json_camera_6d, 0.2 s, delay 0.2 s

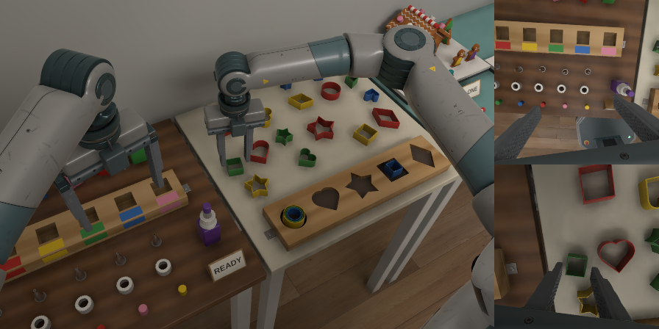R -30 -16 1063, -1 64 77, 97 -18 16, 50. L -212 61 736, -2 63 77, 76 -50 42, 128. Base. Camera 865, 2 -63 -78
{"right": {"position": [-0.030, -0.016, 1.063], "rotation": [-0.243, -0.750, 0.615, 0.970, -0.179, 0.165], "gripper": 0.050}, "left": {"position": [-0.212, 0.061, 0.736], "rotation": [-0.650, -0.595, 0.473, 0.760, -0.496, 0.420], "gripper": 0.128}, "base": [0.000, 0.000, 0.000]}

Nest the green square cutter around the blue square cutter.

{"right": {"position": [-0.031, -0.012, 1.073], "rotation": [-0.244, -0.756, 0.608, 0.970, -0.179, 0.167], "gripper": 0.050}, "left": {"position": [-0.211, 0.061, 0.735], "rotation": [-0.650, -0.596, 0.472, 0.760, -0.496, 0.420], "gripper": 0.128}, "base": [0.000, 0.000, 0.000]}
